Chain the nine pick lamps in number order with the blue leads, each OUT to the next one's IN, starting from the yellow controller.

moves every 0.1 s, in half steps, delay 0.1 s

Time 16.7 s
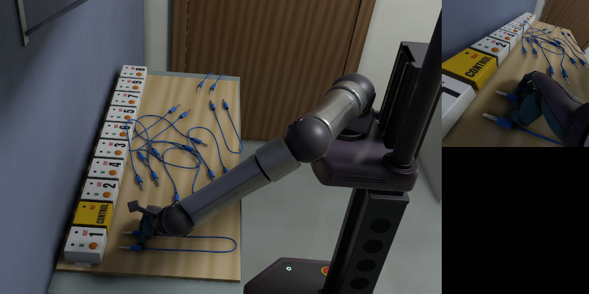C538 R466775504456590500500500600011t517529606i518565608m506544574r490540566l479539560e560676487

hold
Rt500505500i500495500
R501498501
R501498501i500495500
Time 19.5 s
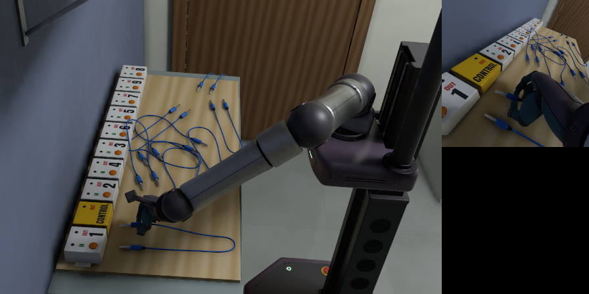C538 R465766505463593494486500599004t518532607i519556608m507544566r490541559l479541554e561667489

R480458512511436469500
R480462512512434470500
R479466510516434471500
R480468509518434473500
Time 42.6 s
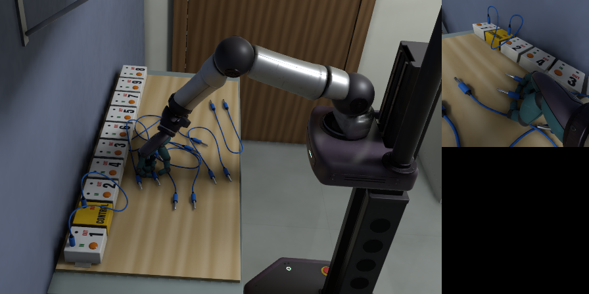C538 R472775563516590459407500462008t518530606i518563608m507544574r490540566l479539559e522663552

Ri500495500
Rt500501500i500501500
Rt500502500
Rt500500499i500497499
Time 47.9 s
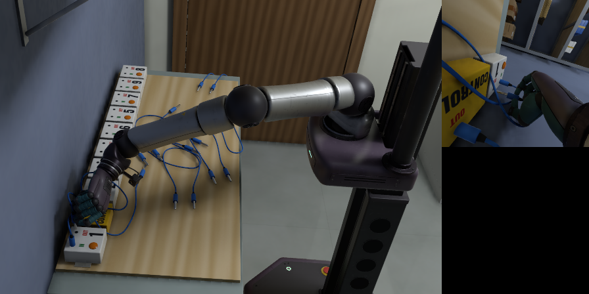C538 R425749492417544465539500408002t518534606i518557608m507545562r490543556l478542551e529677519

R501504501491500497500
R501508501
R501508501
R501510501
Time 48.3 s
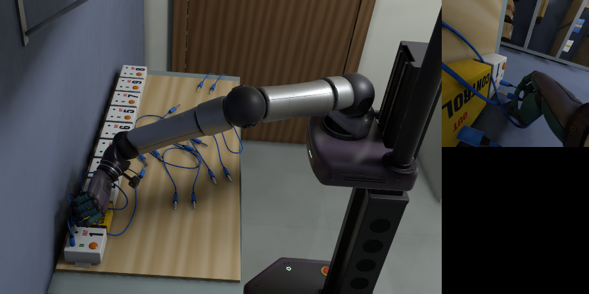C538 R425750491418543463539497408002t518534606i518557608m507545562r490543556l478542551e528678520

R503512503
R503510503
hold
hold
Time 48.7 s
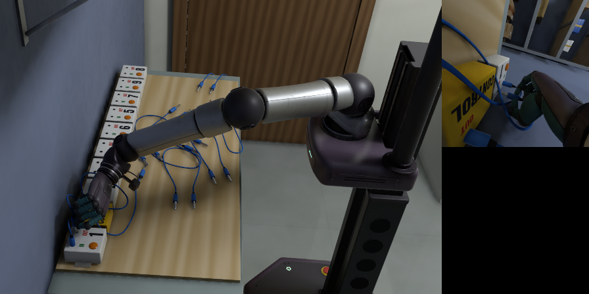C538 R425752491418543463539496408002t517534606i518557608m507545562r490543556l478542551e528679520

hold
R501500501t501510495i502490495m500500501r500500501
R501502501t502518490i504483489m500500502r500499502l501499501
R501510501t504526483i506476482
R501516501t504526482i506476481m499500500r499500500
R504522501t504526482m500500499r500501499
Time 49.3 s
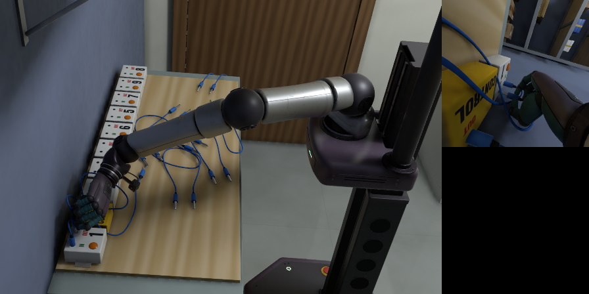C538 R425753491418543463539496408001t518535606i518557608m507545564r490542557l479541552e528680520

R504526501i506475480l500501499
R504532501
R501532501
R503534503
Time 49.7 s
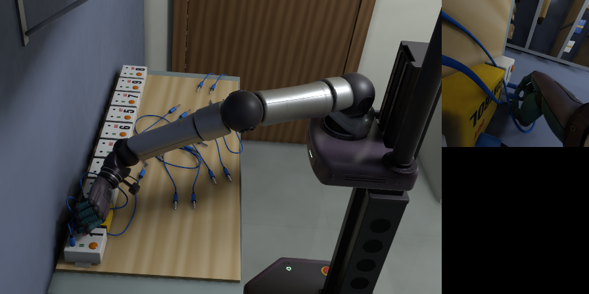C538 R425755491418543463539496408001t516535606i518557608m507545563r490543556l478542551e527683521

R501540501
hold
hold
R501524501501500499500
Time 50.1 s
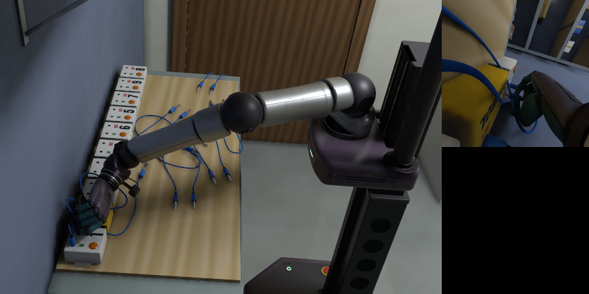C538 R425758491418543463539496408000t514536605i518557608m507545563r490543556l478542551e526685522

hold
hold
R503508500i506475481
R503502500t506518489i504482487m500500502r500499501l500499501
R503500500t504504499i501496496m500499507r500498506l501499503
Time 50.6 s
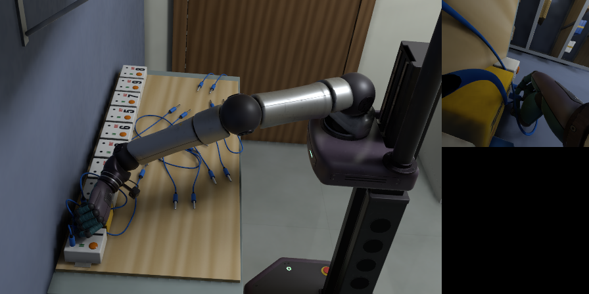C538 R425759492418543463540496408000t514536605i518557608m507545563r490543556l478542551e526685522

Rt503494502i499506500m500500508r500499506l501497506
Rt503493502i499508500r500499504l501498507
R504500501t503492502i499508500m499501503r500500502
R513492507i499504500m499500502r500500502
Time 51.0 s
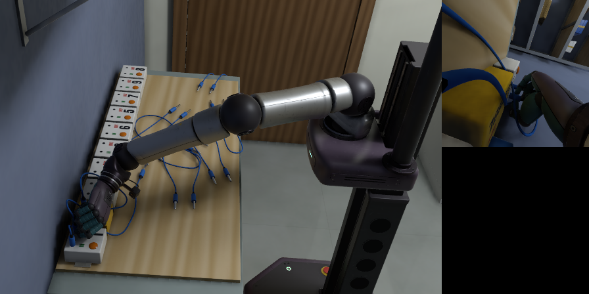C538 R425759491418544463540496408007t516532606i518562608m507544571r490541562l479539557e527685522

R527484515500498500500t502496500i500501500r500500502l500500501
R554470524501494496500i500499500m500500502r500500502l500500501
R581456534504490493500t501499499m500500501
R607440542508480486500m500499501r500499501
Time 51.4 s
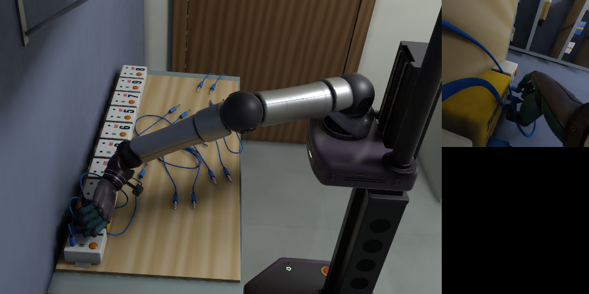C538 R428758492418544463540497408014t518527607i517566608m506544572r490541564l479539559e528681520

R621434550512470479500t500501500m500499501r500499501
R620436560518460470500t499502500e527430492
R612444568525454466500t499502500e516452501
R594458579529448464500t499502500e499482513
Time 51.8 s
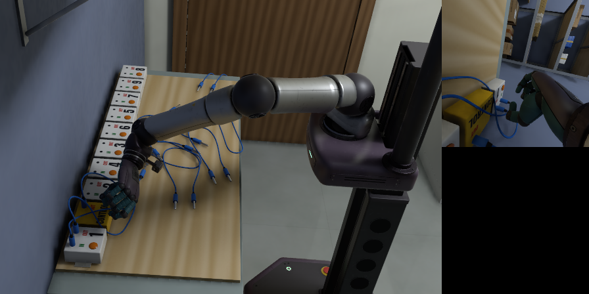C538 R448748500430554454553497415013t519527606i517565608m506543574r490540566l479539560e533667517

R574468588535446464500
R556480595537444464500e471512542
R542490598540444467500e464508560
R532498600542444471500e462506572
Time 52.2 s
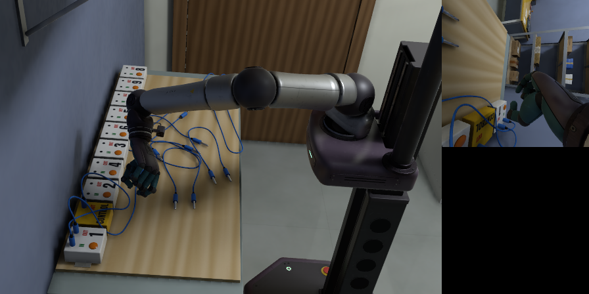C538 R462743513457574449575498434011t518529606i517565608m506543574r490540566l479539560e532665520

R525502601546444475500e465504574
R519504601548444479500e469510567
R515504600549444483500e474520550
R512508597549444489500e479534522
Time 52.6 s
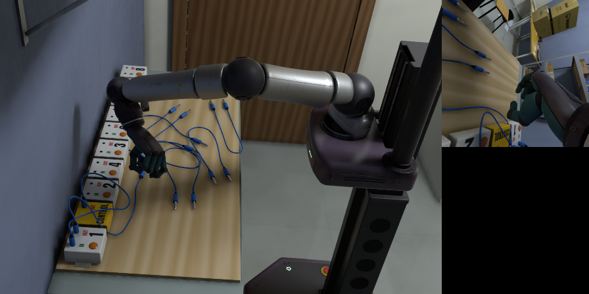C538 R468744529485590460592499461011t518529606i517565608m506543574r490540566l479539560e526665531

R511512596549444492500e487542499
R508516590551444496500e495542479
R503520586551444499500
R489528575551444502500
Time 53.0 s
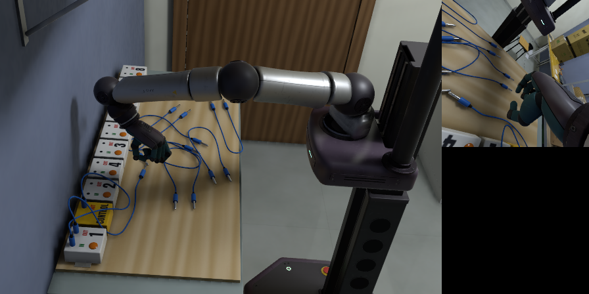C538 R470746544498598481599500488011t518529606i517565608m506543574r490540566l479539560e524670532

R474536561548446505500e505566460
R466538542540454508500
R464536523531466508500
R475524512519480507500
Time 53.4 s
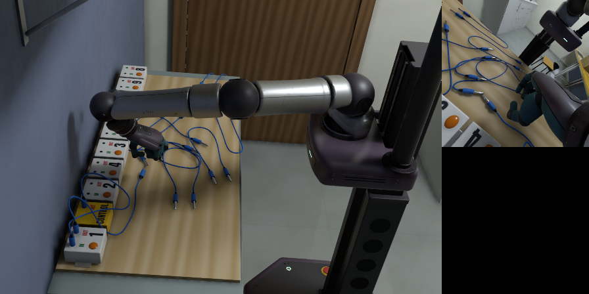C538 R467752558498599511598500522011t518529606i517565608m506543574r490540566l479539560e525679526

R486512506
hold
hold
hold
